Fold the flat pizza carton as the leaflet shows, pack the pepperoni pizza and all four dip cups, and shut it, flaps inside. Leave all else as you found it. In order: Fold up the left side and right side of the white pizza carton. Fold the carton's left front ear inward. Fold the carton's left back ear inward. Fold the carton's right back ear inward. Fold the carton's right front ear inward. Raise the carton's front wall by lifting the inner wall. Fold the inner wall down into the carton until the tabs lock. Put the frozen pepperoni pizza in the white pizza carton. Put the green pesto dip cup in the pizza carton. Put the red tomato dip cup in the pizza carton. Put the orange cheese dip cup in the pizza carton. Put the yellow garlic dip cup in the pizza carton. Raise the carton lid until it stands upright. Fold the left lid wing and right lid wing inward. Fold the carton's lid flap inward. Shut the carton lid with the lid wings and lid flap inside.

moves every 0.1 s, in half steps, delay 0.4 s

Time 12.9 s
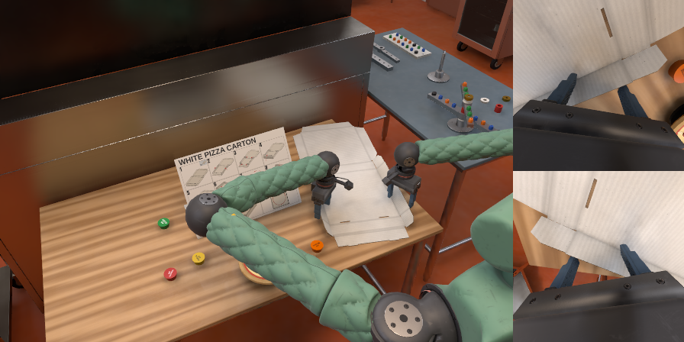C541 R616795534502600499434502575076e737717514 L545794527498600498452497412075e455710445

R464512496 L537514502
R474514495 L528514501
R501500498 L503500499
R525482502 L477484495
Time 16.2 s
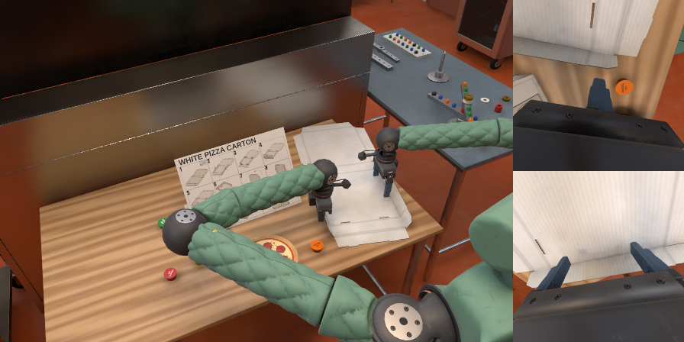C541 R602795552500600500489500599110e722719519 L540788503500600501509501400000e444708425

L542500506500500500500
L545498508
L543498514
L545498519e530500548
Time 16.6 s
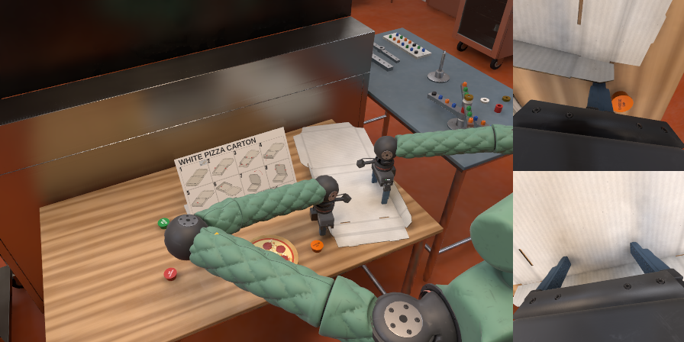C541 R602801553500600500489500599110e721721519 L543800502500600500511500401000e445713429

L542496530e534498551
L537496538e537500553
L526496548
L513496554
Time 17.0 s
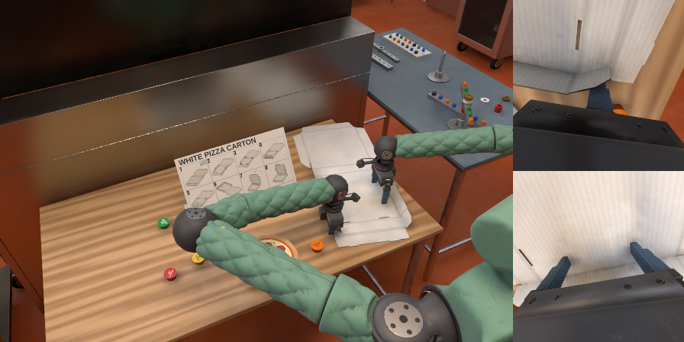C541 R602801553500600500489500599110e721721519 L550800503500600500511500401000e449713435

L495496552
L481490547
L471486534
L468482527
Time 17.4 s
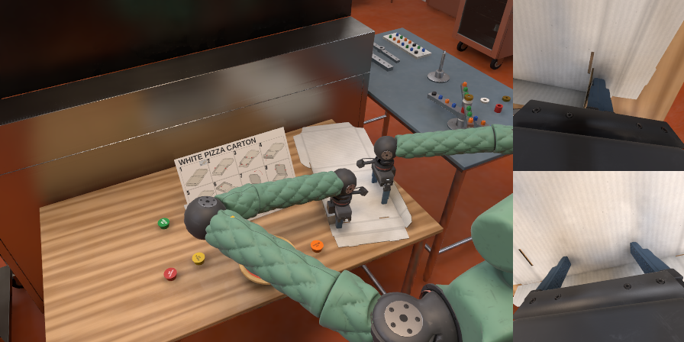C541 R602801553500600500489500599110e721720519 L558800512500600500511500401000e456712446

L479484536e511496512
L496486547e521494526
L506476549
L506460542
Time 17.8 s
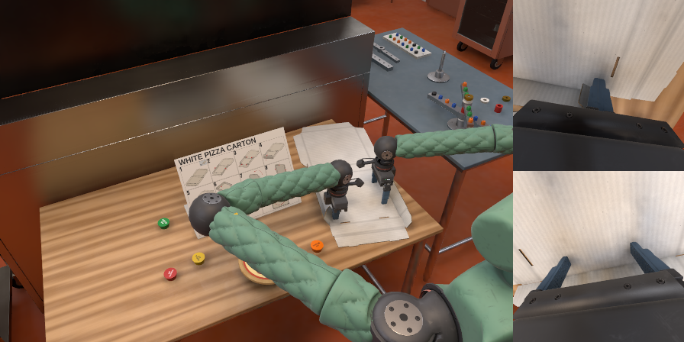C541 R602801553500600500489500599110e721720519 L554799521500600500511500401000e457713447

L506438528
L506424516
L504442505e508478505
hold
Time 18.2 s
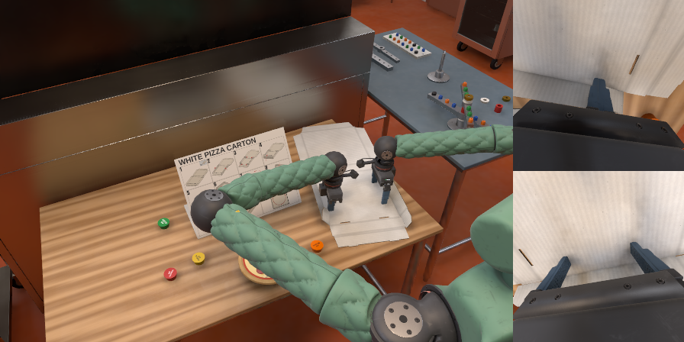C541 R602801553500600500489500599110e721721519 L552794531500600500511500401000e460710450

L501498498
hold
hold
hold
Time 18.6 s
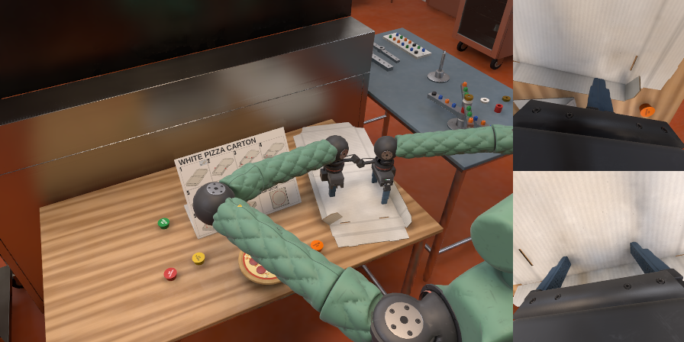C541 R602801553500600500489500599110e721721519 L553783534500600500511500401000e461705450

L492500495496474495536
R502508497 L483502494492446490500
R501468498 L478502493490434489500e485514486
R498426499 L481502492490434489500e487512487
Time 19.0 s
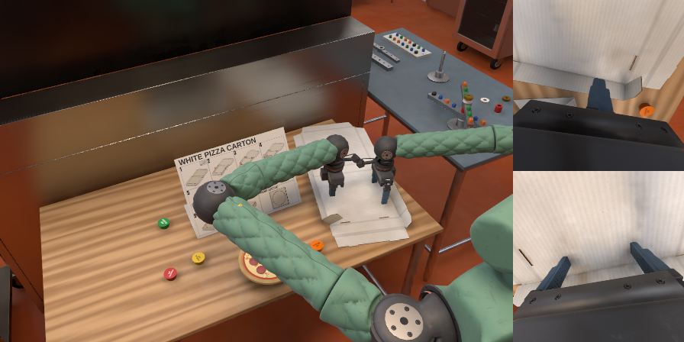C541 R602801553500600500489500599110e721721519 L553783534500600500511500401000e461705450

R485404509 L482500491490436489500e483512482
R467418521 L482500488490434489500
R439452542 L482502491492434490500
R420484557e398506524 L480504494490436489500
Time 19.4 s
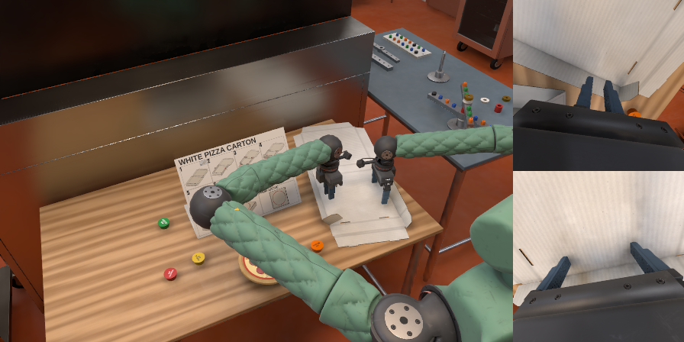C541 R602800553500600500489500599110e722720519 L550784533506600496541494409032e458707447

R409498567e385510523 L481504497492434487500
R406498568e377512520 L481502497492434487500e484512477
R407496566e375518516 L486502496492434490500e485510479
R409494567e369520510 L489502495492436490500e488508482
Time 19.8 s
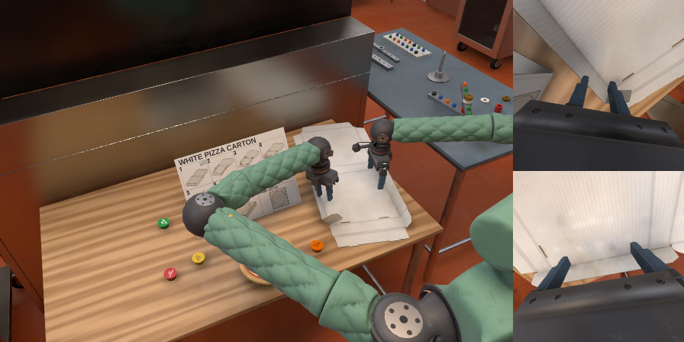C541 R593784559500600500489500599110e710713522 L546785531517598495580484442036e452709440

R413498565e366524504 L493518496492446490500e490522489
R410498565e359524497 L498532499495460492500e495524497
R409498567e352528489 L512556500498478496500e508532517
R415498564e350528481 L523572501e517536533
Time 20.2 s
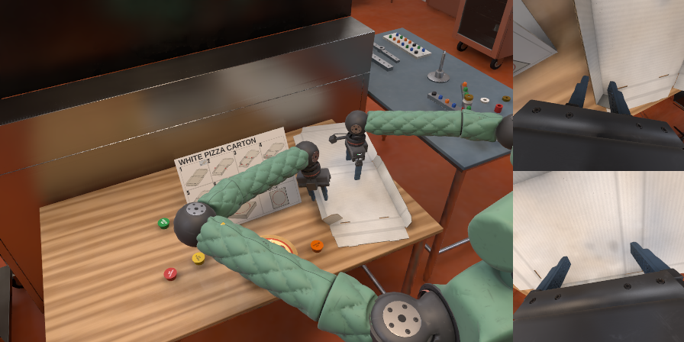C541 R575784572500600499489501599110e693714525 L542785532526597499595475480036e449710435

R448498540 L522550500
hold
L506496499
L506496499500500500500
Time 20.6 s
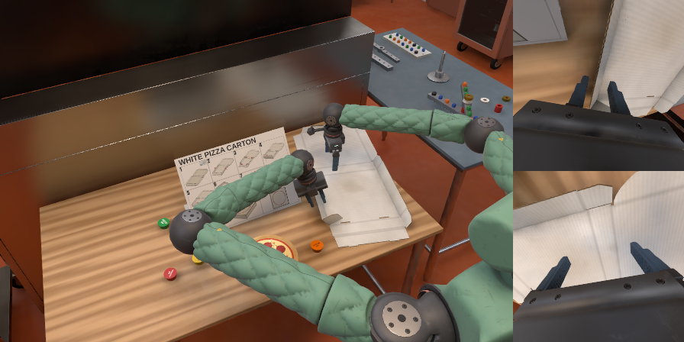C541 R554784588500600499489501599110e661717524 L542795531531595503594469511036e448715434

hold
hold
R500500500 L500498500
R502498501
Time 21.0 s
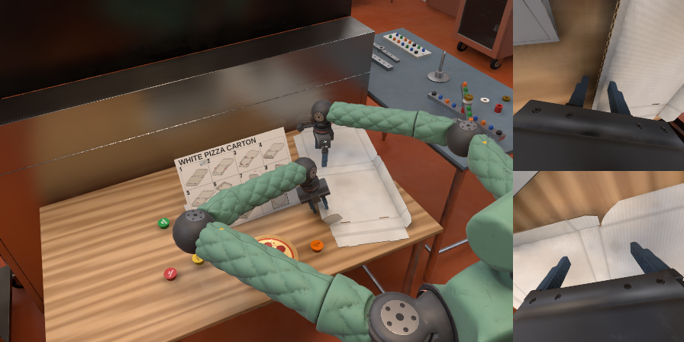C541 R549784591500600500489500599110e657717523 L544800531531595503595469511036e448716435

hold
R503496499
hold
hold
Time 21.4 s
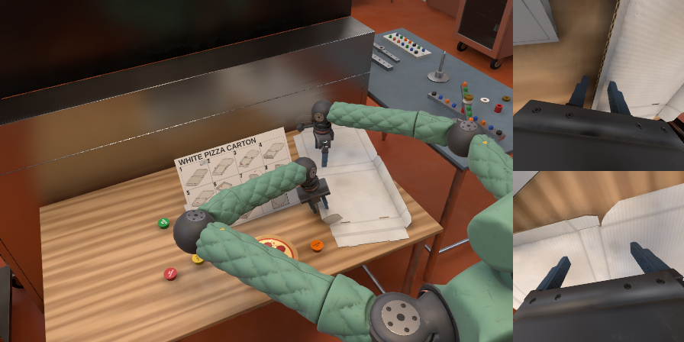C541 R549784591500600500489500599110e657717523 L543800532531595503594469511036e448716435

R502498497500500500460 L507498500501500503464
R502498497500500500460 L512500500499500504500
R504496498500500500460 L517500499499500504500
R495496497500500500460 L517500499500500507500
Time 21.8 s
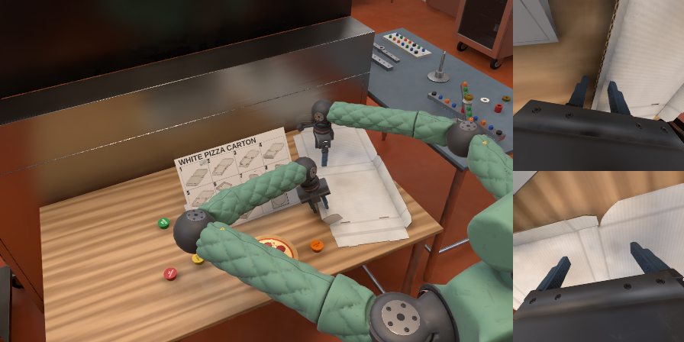C541 R549784592500600500489500599110e657717523 L544800532531595503595469511036e449716435

R457498493500500500460 L509508497497500519500
R418506487500500500460 L507508497496500531500
R421530486500500500476e388536467 L504508498494500539500
R453558491e414546475 L504508498495500537500
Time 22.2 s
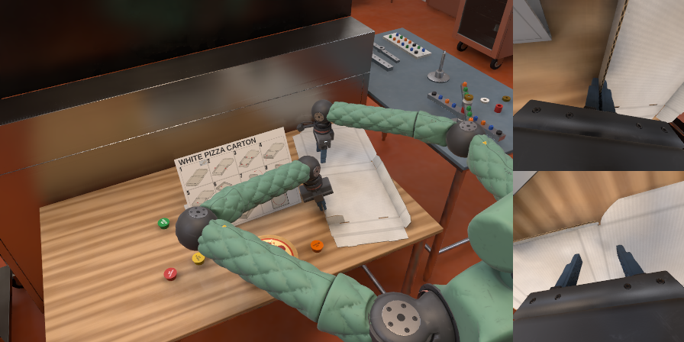C541 R549784592500600500489500599043e656718523 L546799532527596503595472511002e450715438

R492568497e455550485 L504508498496500524500e537484543
R511566498e477552492 L504508498498500511500
R528536501e501532498
R538512501
